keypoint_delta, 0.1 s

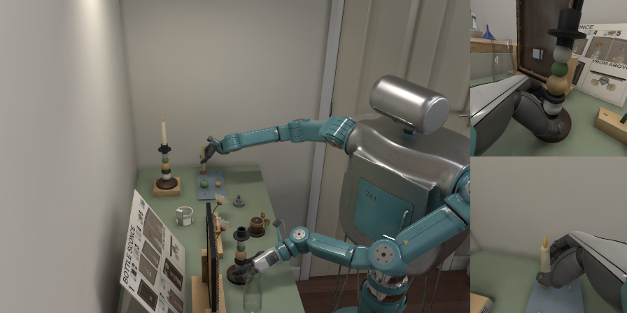R -127 984 1765, -64 77 2, 3 0 100, 27, tips 15 25 124, 24 67 126, 6 67 126. L 37 1038 1122, -73 62 29, 45 12 88, 54, tips 16 -12 124, 21 -81 125, 4 -82 125. Base. Camera 1068, 1 48 88, 100 -2 0

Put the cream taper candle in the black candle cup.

R499501500500500511500500489t500507500i500495500m500495500 L500510498496500486510504512t494498500i500500500m497505499 B500500500
